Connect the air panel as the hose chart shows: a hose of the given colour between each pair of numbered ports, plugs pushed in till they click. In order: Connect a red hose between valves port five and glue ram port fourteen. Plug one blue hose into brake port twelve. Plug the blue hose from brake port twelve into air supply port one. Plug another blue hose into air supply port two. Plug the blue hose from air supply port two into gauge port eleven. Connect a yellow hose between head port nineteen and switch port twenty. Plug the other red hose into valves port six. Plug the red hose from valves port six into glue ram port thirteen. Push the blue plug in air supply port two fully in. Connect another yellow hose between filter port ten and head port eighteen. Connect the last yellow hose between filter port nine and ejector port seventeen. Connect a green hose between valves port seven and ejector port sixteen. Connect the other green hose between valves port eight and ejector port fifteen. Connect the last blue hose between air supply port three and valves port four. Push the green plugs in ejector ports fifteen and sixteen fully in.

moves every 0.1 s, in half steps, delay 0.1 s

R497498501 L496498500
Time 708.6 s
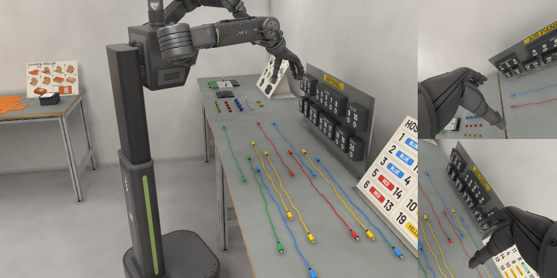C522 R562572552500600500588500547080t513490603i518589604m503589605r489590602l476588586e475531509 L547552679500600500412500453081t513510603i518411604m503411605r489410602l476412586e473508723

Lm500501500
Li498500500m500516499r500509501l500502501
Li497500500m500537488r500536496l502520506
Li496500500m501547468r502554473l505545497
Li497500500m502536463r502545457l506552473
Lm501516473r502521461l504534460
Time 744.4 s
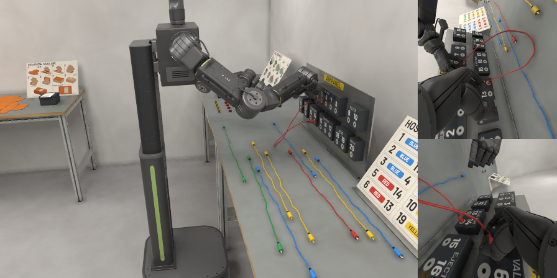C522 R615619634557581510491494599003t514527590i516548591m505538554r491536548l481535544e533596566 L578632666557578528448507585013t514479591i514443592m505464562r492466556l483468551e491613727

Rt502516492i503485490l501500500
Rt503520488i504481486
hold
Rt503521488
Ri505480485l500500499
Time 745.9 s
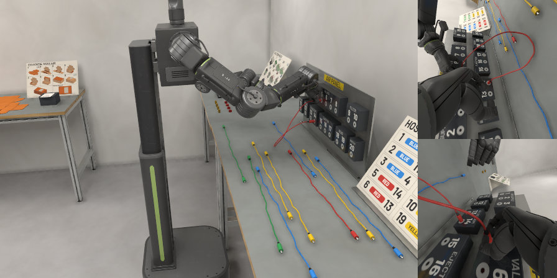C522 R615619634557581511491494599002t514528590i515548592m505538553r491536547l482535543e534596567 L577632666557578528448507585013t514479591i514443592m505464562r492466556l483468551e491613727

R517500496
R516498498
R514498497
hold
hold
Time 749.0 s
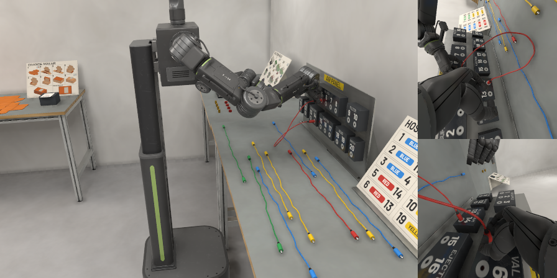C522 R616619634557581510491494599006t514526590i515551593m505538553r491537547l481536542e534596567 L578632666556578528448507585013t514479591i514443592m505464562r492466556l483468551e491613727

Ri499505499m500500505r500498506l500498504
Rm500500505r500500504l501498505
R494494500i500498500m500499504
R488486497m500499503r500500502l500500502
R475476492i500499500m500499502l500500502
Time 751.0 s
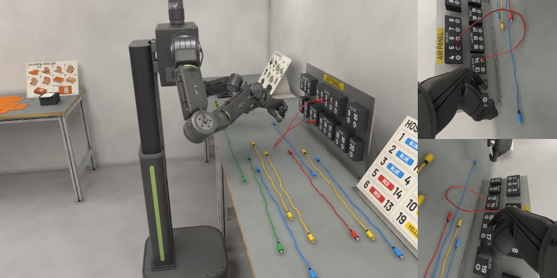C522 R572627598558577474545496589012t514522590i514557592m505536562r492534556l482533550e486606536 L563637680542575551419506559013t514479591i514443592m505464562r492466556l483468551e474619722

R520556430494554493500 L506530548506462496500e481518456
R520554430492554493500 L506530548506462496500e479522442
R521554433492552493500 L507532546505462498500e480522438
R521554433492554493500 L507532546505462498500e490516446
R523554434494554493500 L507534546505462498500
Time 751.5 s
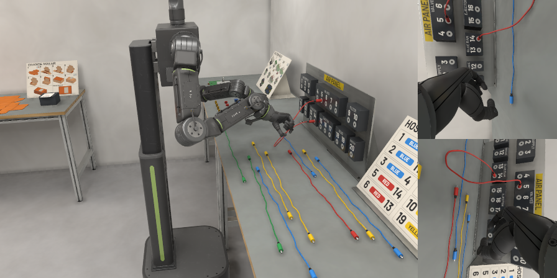C522 R576638584547574452573497568012t514522590i514557592m505536562r492534556l482533550e478614546 L565643690529572563407506536013t514479591i514443592m505464562r492466556l483468551e470623714

R524554432494554493500 L509532547505464498500
R529554434493552495500 L519534549505464498500
R541554437493550495500 L532536548505466498500
R558556442493548495500 L554542548505466498500
R574556446496546494500 L574548545505468498500
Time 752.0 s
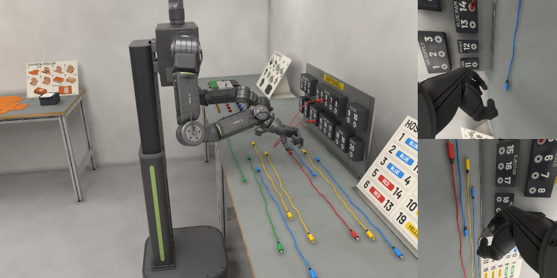C522 R581649570530571436592495538012t514522590i514557592m505536562r492534556l482533550e479621559 L567650699513570570401506512013t514479591i514443592m505464562r492466556l483468551e473624706

R576550456495540496500 L577546540503472497500l500499500
R563538467497530497500 L565536531503480499500
R541524480497520497500 L543522522501486498500
R522512488 L524512514
hold
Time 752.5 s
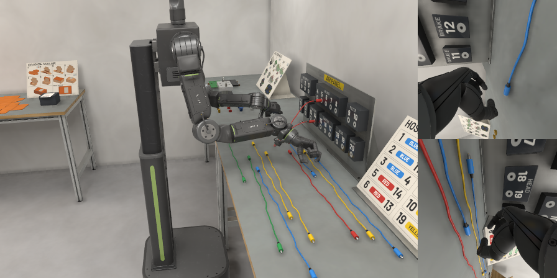C522 R594658561514568428599494514012t514522590i514557592m505536562r492534556l482533550e492622570 L580658707500568573400506494013t514479591i514443592m505464562r492466556l482467551e486623700

R503502497
L502500501
hold
hold
R499498502
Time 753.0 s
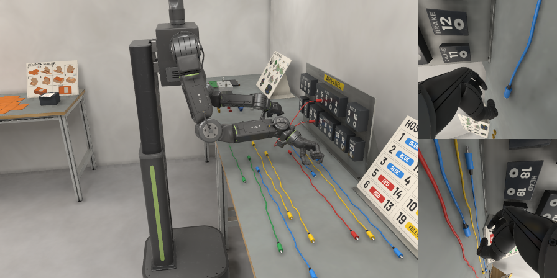C522 R595659560513568428599493512012t514522590i514557592m505536562r492534556l482533550e494622571 L582659708499568573401507492013t514479591i514443592m505464562r492466556l482467551e488622700

hold
hold
hold
R499498502
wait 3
R499522502500504500500t500501500i500498499 L498520499500496500500
R501544503500508500500t500505499i501495498m500500499r500500498l501500499 L499542497500494500500
R501558503t500502500i500498500m500500501r500500499l500499500 L499556497
R501558503t500500501i500501501r500499500e519496508 L498556499
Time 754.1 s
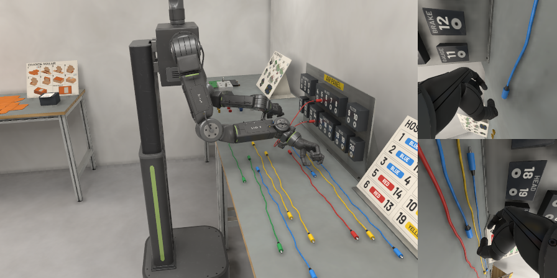C522 R596661560512568428599493510010t514523590i515555591m505536562r492534555l482533550e495622572 L582662708498568573401507491013t514479591i514443592m505464562r492466556l482467551e489622699

R499546502t500498501m500500501r500500501e517494494 L498546499
R497532501e515494489 L496532498
R496518500e510496491 L497518501
L497508501
hold
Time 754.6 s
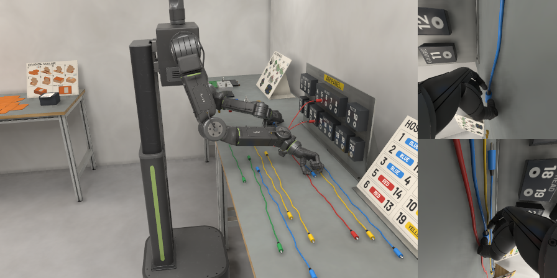C522 R596670560511568427599493508011t514523590i515556592m505536563r492534556l482532550e498622573 L582670707497568573401507490013t514479591i514443592m505464562r492466556l482467551e491622697

Lt501500500
hold
hold
Rt501504501i500495500 Lt502496501i501505500
hold
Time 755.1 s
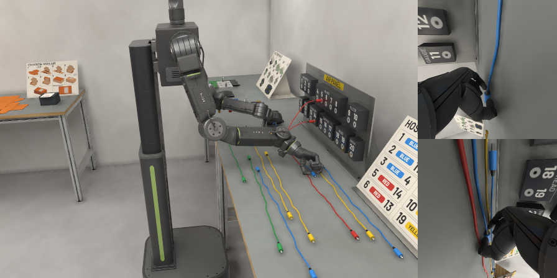C522 R596671560511568427599493508010t513523590i515556592m505536563r492534556l482532550e498621572 L582671707497568573401507490012t513478590i514443592m505464562r492466556l482467551e491622697

Ri501495500 Li501505500
Rt502503500i501495500 Lt501497500i500505500
Ri501495500 Li500505500
Ri501495500 Lt501498500i500505500
Rt502499499i500498499 Lt502497500i501505500
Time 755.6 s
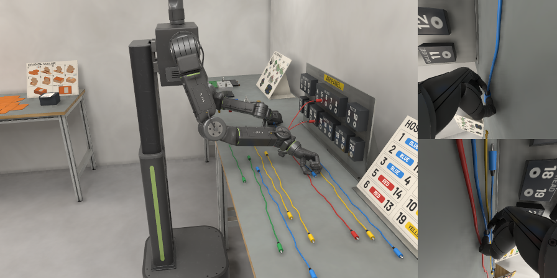C522 R596670560511568427599493508004t513526591i515550592m505536563r492534556l482532550e498621572 L582671707497568573401507490005t513474590i515450592m505464562r492466556l482467551e491622697

Rt502504498i501495497m500500499r500500499l501501499 Lt501500500i500502499
Rt502508496i501492495m500500497r500500497l501500498 Lt501497498i501504497m500500499r500500498l500500498
Rt502509496i501491495 Lt502494497i502507495m500500497
Rm500500497l501500498 Lt502493496i502508495r500500497
Rm500500497r500500498l501500498 Lt502492497i502509496m500500497l501500498
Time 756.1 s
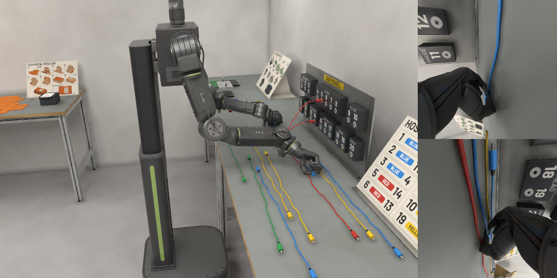C522 R596671560511568427599493508003t513527590i515548591m505536560r492534553l482533548e498621572 L582671707498568573401507490003t514473590i516452591m505464561r492466554l482467549e491622697

Rr500500498 Li501509496m500500497r500500498
Rm500500497r500500498l500500498 Lr500500498l501500498
R500498500 L496500498m500500497r500500498l500500498
R499492502i502491496m500500497r500500498l500500498 L498492499
R497478501 L496480498m500500497r500500498l500500498
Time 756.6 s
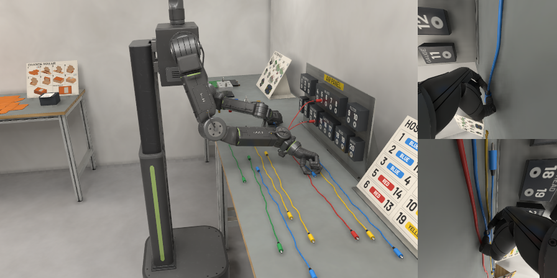C522 R596671560511568427599493508003t513527590i515548591m505536556r492534551l482533546e498621572 L582670707498568573401507490003t514473590i516452592m505463556r492466551l483467546e491622697

R495460502t502508497i501492496m500500498r500500498l500501498 L494462498t501493497i501507496r500500498
R482446501t501505498i500495497m500501498r500501498 L482448497t501496499i500505498r500500498l500500498
R465438501t501504499i500496498m500501499 L466438495t501497499i500504498m500499499r500499499l500499499
R446436500t501505498m500501500l500501500 L448438494m500499500
R432438498t501506498i501494497r499501500 L434438492t501495498i501505497e445512519
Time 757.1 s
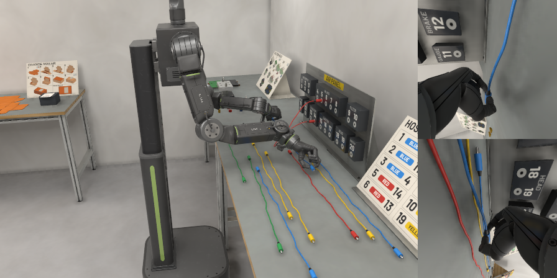C522 R594664561511568428599493509003t514526590i515548592m505537553r492534548l482534544e495622570 L580664707498568573401507490003t515474590i515452592m506463554r492466549l482467544e487623698

R420444495t501507497l500501500 L419446493t500494497i501506497r499499499l500499499e432512509
R405458494t501508497i501493496r500501499 L407456490t500493497m500500499e412514488
R395470492i501492496m500500499r500501499l500501499 L394468489t500492497i501507496e393514465
R387478491t501509496i502491495 L385478490502498501500t501492496i502508495r500499499e386508466
R386472492 L386474488e387500465
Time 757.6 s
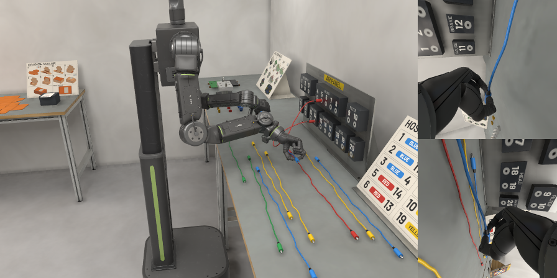C522 R576653560511568428599493509003t514526591i515548592m505538553r492536547l482535543e479623565 L563653704498569573401507491003t514473590i515452592m506463553r491465548l482465543e472625698

R392458499 L392460484e392494454
R405446506e411488507 L406446481e404488435
R420436511e419496538 L422436479e420486437
R440444510e436500552 L444444484
R463462506 L465462490
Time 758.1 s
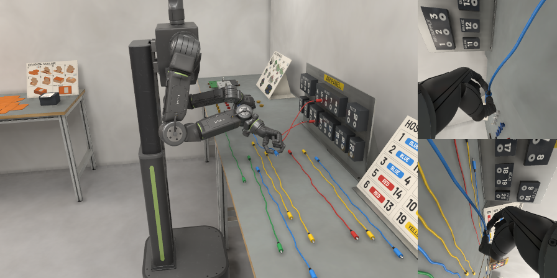C522 R557644560512568428599493509003t514526590i517547592m505538552r492536547l482535543e461620563 L544644700498568573401507490003t515473590i517452592m506463553r492464547l482465543e451624689

hold
Rt501508497i500493496 Lt500493497i500507496
Rt501505498i500495497 Lt500496499i499504498
Rt501504498i500496498m500500501 Lt500497499m500500501
Rr500500501l500499501 Lr500500501l500500501
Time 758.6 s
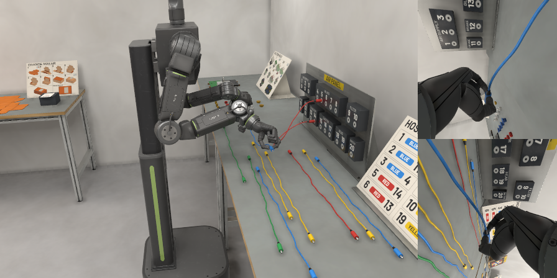C522 R554641560511568427599493508003t514526591i515547592m505538552r492536547l482535543e456620567 L541641699497568573401507490003t514474590i515452592m506463553r492464547l482465543e448623686

Rm500500502
Lm500500501
L500502500
hold
hold
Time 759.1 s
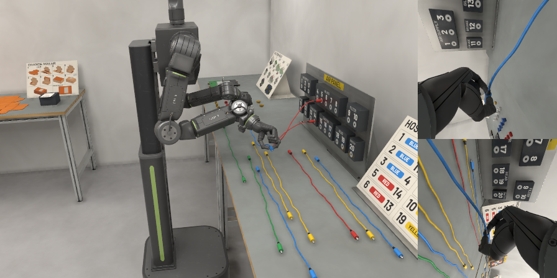C522 R554641560511568427599493508004t514526590i515547592m505538554r492536548l481535544e456620568 L541641699497568573401507490004t514474590i515452592m506463554r492464548l482465544e448623685

hold
L499498502
B505501500
B511501500
B514501500
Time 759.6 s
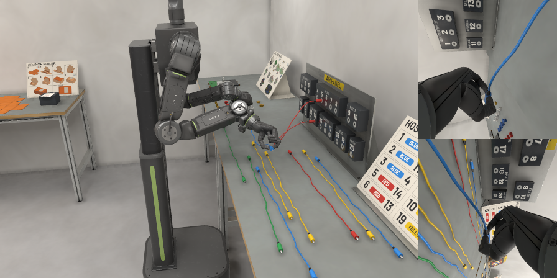C522 R555641561511568427599493508004t514526590i515547592m505538554r492536548l481535544e456620568 L541641700497568573401507490004t514474590i515452592m506463554r492464548l482465544e449623686

hold
hold
hold
hold
hold
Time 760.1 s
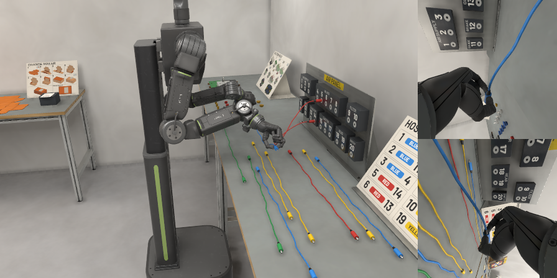C522 R558641561511568427599493508004t514526590i515547592m505538554r492536548l481535544e460620568 L545641700497568573401507490004t514474590i515452592m506463554r492464548l482465544e452623686

hold
hold
hold
hold
hold
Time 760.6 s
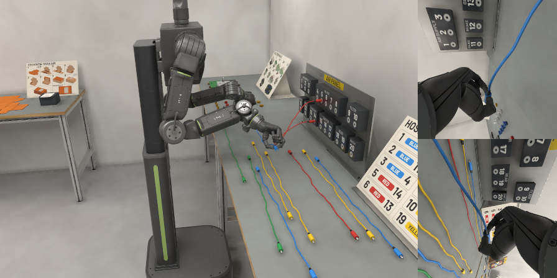C522 R558641561511568427599493508004t514526590i515547592m505538554r492536548l481535544e460620568 L545641700497568573401507490004t514474590i515452592m506463554r492464548l482465544e452623686

R500498517500494500500 L501494503500506500500
R504498538502486501500 L508490507499514502500
R508496575501474503500 L516482513497526501500
R513496605503464503500 L523474518497536503500
R515494627503456503500 L528466520495544502500
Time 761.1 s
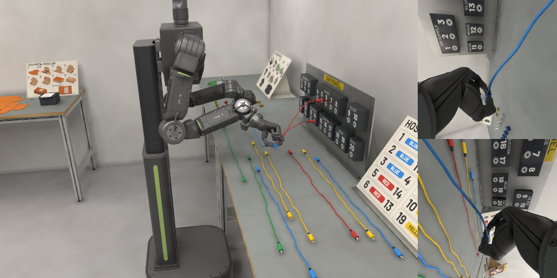C522 R559641568516568429598494517004t514526590i515547592m505538554r492536548l481535544e460621569 L547639701503568573400506498004t514474590i515452592m506463554r492464548l482465544e452624689

R518494637503452503500t501505498i501495497 L532462522497548503500t500495498
R516494641503450503500t501506498i501494497m500500499 L534462523495550502500i501505497
R519496639503450503500t501507497i501493496r500500499 L536464523495550502500t500494497i501506496m500500499r500500499l500500499
R519496639505448504500t501508497l501501499 L536466523495550502500t501493497i502507496
R519496639505448504500t501509496i502492495m500500499e552512510 L538466522497550501500t501492497i502508496
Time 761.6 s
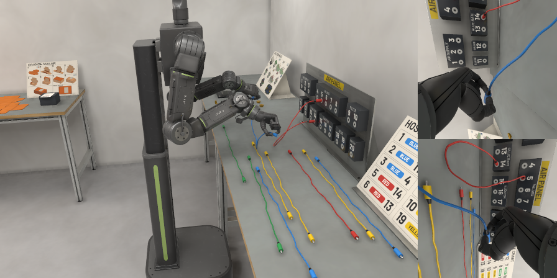C522 R563640595536570438588496547003t514526590i515547592m505538554r492536548l481535544e464623572 L554633705524571566405504530003t514474590i515452592m506463554r492464548l481465543e454623704

R519494639505448504500i502491495r500501499 L538466524497550503500r500499499
R519494639505448504500e574508504 L538464524497550503500t501491497i500509496
R519494639505450504500e585506502 L533460524495550502500t501491496
R517494639505450504500e588504508 L531458524495550502500i501509495
R518494637505450504500e598500510 L528456522495550502500
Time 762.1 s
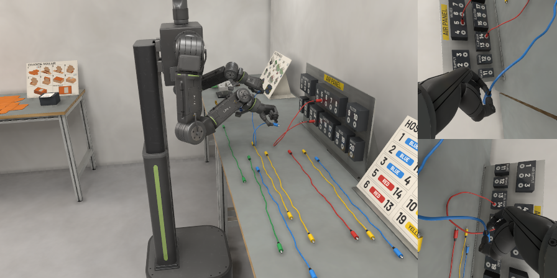C522 R568639623553572455568497574003t514526590i517547592m506538553r492536547l482535543e477625575 L562626710543573553420503560003t513473590i515453592m506463553r492464547l481465543e460617726

R518494637505448504500e602494514 L527456524495550502500
R519494638505448504500e614486512 L528456522495550502500
R520494636505448504500e617480520 L530458523494548504500
R520494636505450504500e610476532 L531460524494548504500
R522496632505450504500e598474545 L535460525494548504500
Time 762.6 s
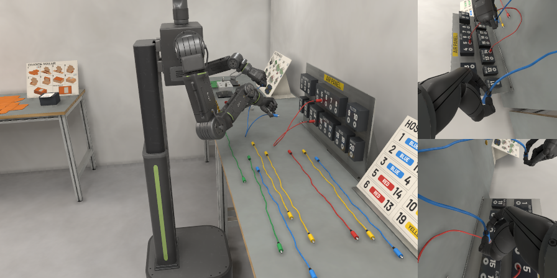C522 R572638652563574476539496592003t514526590i517547592m506538553r492536547l482535543e497624578 L569618713557575534445504584003t513473590i515453592m506463553r492464547l481465543e466602748

R528498626505450504500 L538464522495548502500
R539502615505452504500 L542470519495546502500
R565514589505456504500 L551486508497540501500
R590526560505460504500 L559500494497536501500
R610536536505464504500 L566512482497534501500
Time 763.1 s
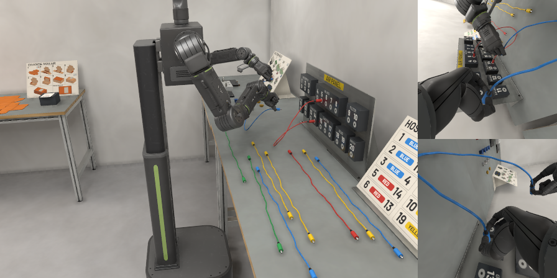C522 R580640676565576498509496600003t514526590i517547592m506538553r492536547l482535543e515618588 L577613716562577513473505596002t513473590i515453592m506463553r492464547l481465543e476588758

R619538521505470504500 L566518475497530501500
R614534512505478504500 L560514475497524501500
R597528505504486502500 L548510478
R571518501 L532504485500508500500
R546510497 L519500490
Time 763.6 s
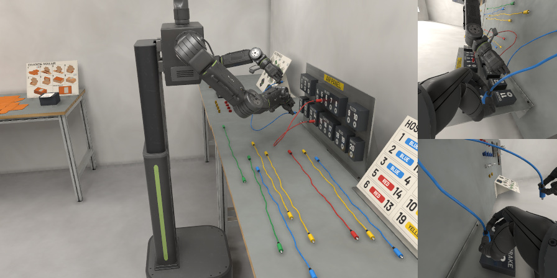C522 R601648681562578510491494599003t514526590i517547592m506538553r492536547l482535543e533605593 L590616712563578501490507599002t513473590i515453592m506463553r492464547l481465543e490592753

R525504497 L509498493t502494498i501506497m500499499
R514502497t502508497i500493496 L506496496t502496499i501504498
Rt502505498i500495497 Lm500500501r500501501
Rt502504499i500496498r500500501 Ll501500501
Rm500500501r500499501l500499501
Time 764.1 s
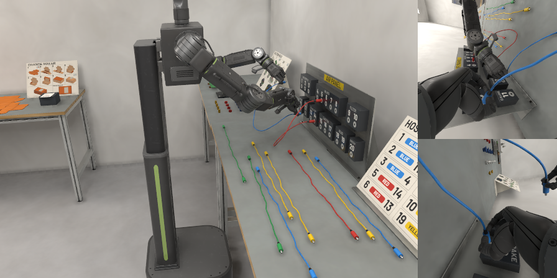C522 R606649681562578511490494599003t515526591i516547592m506538553r492536547l482535543e537601597 L592616712563578501491507599003t514473590i516453592m506462553r492464547l481465543e493593751

hold
hold
hold
L497498497
R497498497 L496498494
hold
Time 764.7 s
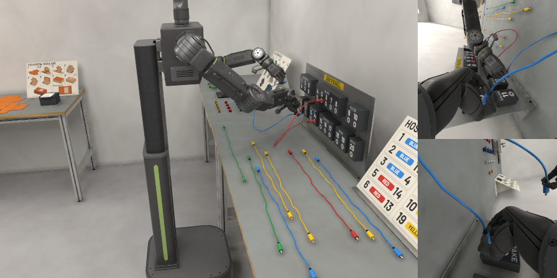C522 R607649681562578511490494599004t515526591i516547592m506538554r492535548l482535544e537601597 L592616712563578501491507599003t514473590i516453592m506462554r492465548l482465544e494593751

hold
hold
R497498497
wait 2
R507496499502494496500
R517494500501490492500
R522494500
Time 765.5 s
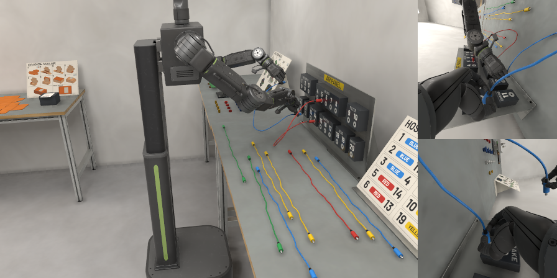C522 R606649681562578511490494599004t516526591i516547592m505538554r492535548l482535544e537600597 L592616711563578501491507599003t514473590i516453592m506462554r492465548l482465544e493593751

R520496499500496494500t499505498m500500501r500500501l500500501
R513496499
R509496499
R507496499
hold
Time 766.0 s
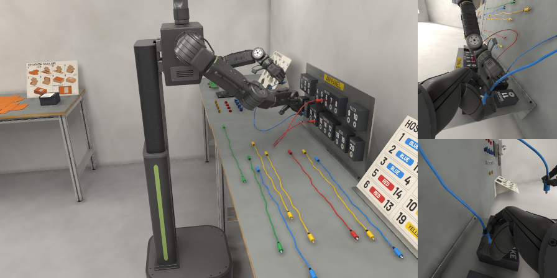C522 R610649681565575514486494599004t515526591i516547592m505537555r492535549l482535544e539598599 L592616711563578501491507599003t514473590i516453592m506462554r492465548l482465544e493593751

Rt500506498i501495497m500500499r500500499l500500499
Rt500507497i501494496
Rt500508497i501493496r500501498
Rt500509496m500500499 L499498497
Rt500512495i502490495
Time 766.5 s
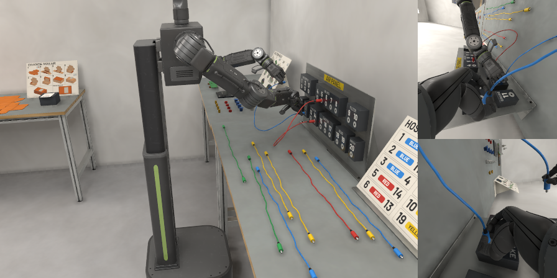C522 R611648682565575514486494599004t515526591i516547591m506538554r492536548l481535544e539597599 L592616711563578501491507599003t514473590i516453592m506462554r492465548l482465544e494593751

Rt501518490i503484489
Rt502522487i505481486
hold
Rt502522486
hold
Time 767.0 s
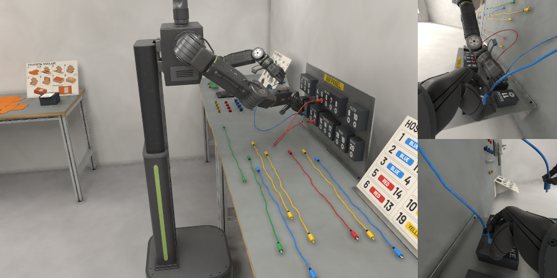C522 R611648682565575514486494599003t515526591i515547592m506538553r492536547l481535543e539597599 L592616711563578501491507599003t514473590i516453592m506462554r492465548l482465544e494593751

Ri505480485
R500498496
hold
R504498495
R506498496
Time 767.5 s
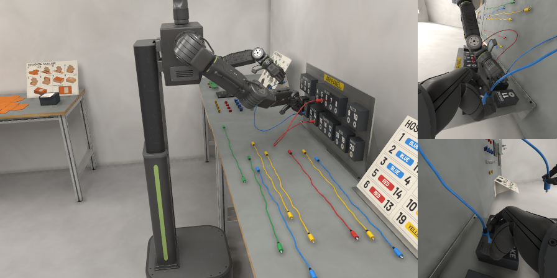C522 R611648682565575514486494599003t516527591i515547592m506538553r492536547l481535543e539597599 L592616711563578501491507599003t514473590i516453592m506462554r492465548l482465544e494593751

R510498496
R511498494
R513498495
R516500493
R516500493
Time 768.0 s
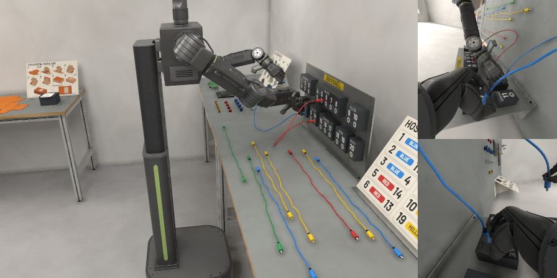C522 R612648682565575514486494599003t517527591i515547592m506538553r492536547l481535543e540596600 L592616711563578501491507599003t514473590i516453592m506462554r492465548l482465544e494593751

R516500493500500500500
R514498493e509484510
R516498493t499522486l500501499e511482511
R516500493e510484508
R511502494
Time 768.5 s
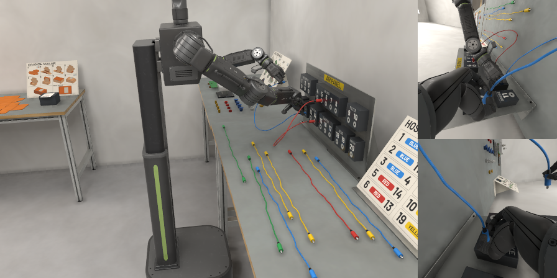C522 R613648682565575515485493599003t518527590i515548592m506538553r492536547l481535543e541594602 L591616711563578501491507599003t514473590i516453592m506462554r492465548l482465544e494593750

R504502495
R498502495
R495502496
hold
hold
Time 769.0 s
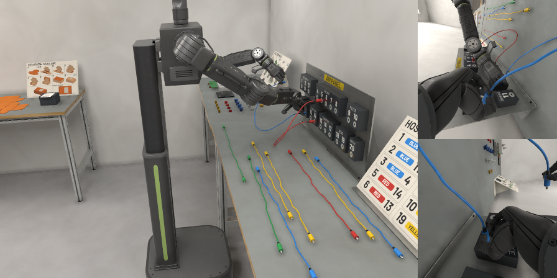C522 R613648682565575514486493599003t518527590i515548592m506538553r492536547l481535542e541594601 L592616711563578501491507599003t514473590i516453592m506462554r492465548l482465544e494593750

hold
hold
hold
Rt500522486 L476494496
L451492493
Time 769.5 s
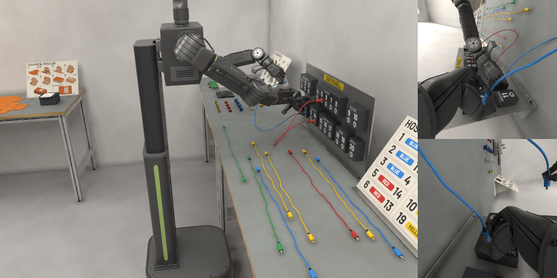C522 R613648682565575514486493599003t518527591i515548592m506538553r492536547l481535542e541595600 L592616711563578501491507599003t514473590i516453592m506462554r492465548l482465544e494593751

L423488492
L409490491500498500500t501495498m500500501r500500501
L412504488500490500500t501494497i500505497m499500500
L424522486501480498500t502493497i501506496m500500499r500499500
L440544484502468496500i501507496r500499499l500500499
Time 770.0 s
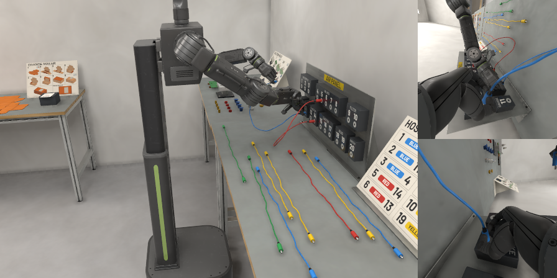C522 R613648682565575514486493599002t518527591i515548592m506538553r492536547l481535542e541595600 L581615710563577502490506599003t514473590i516453592m505462554r492465548l482465544e482590756

L453560483502458494500t502492497i502508496
L460570482502454494500t501491496i502509495
L464572481504450495500
L466574484505448493500r499500499e432602407
L467576485505448493500e427608384
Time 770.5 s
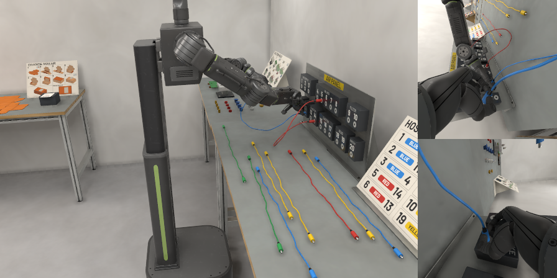C522 R613648682565575514486493599002t518527591i515548592m506538553r492536547l481535542e541595600 L569626708562576520464506593003t514473590i517453592m505462553r492464548l482465543e469596753

L467576486505446493500
L465576486507446494500
L465578486506446496500
L467578486506446496500
L467580486506446496500
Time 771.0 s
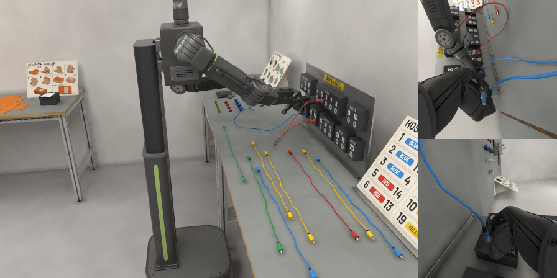C522 R613648682565575514486493599002t517527591i515548592m506538553r492536547l481535542e541594601 L563641706554572543434506575002t514473590i517453592m505462553r491464547l482465543e454615728

L467578486506448496500e457534340
L469580485506452496500e471520365
L474578485506458496500e485510399
L482576486503472497500e497506438
L489572489e504504474
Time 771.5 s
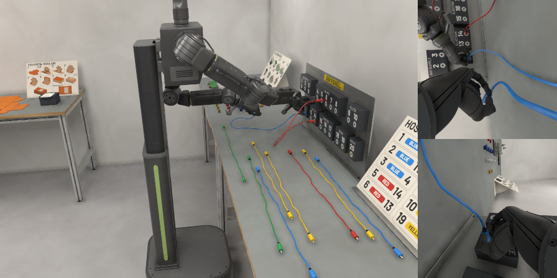C522 R613648682565575514486493599002t517527591i515548592m506538553r492536547l481535542e541594601 L557655705540569560414506550002t514473590i517453592m505462553r491464547l482465543e446622700

R499500497 L494560493e510504497
L497546497500498500500t503493497i500507496m500500499e510502508
L499532497t502494498e510502513
L499522497t502496499i499504498e508502512
Lm500500501r500500501e506500511
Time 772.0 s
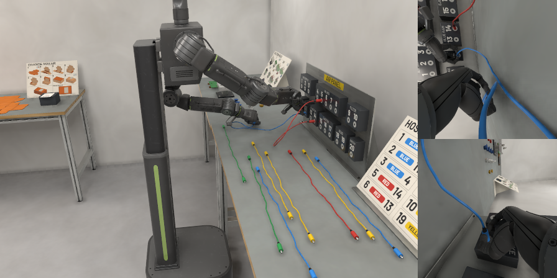C522 R613648682565575514486493599002t517527591i515548592m506538553r492536547l481535542e541594601 L555668704535568564410507542003t514473590i517453592m505462553r491464547l482465543e447622697

Ll500500501
Lm500500502
hold
hold
hold
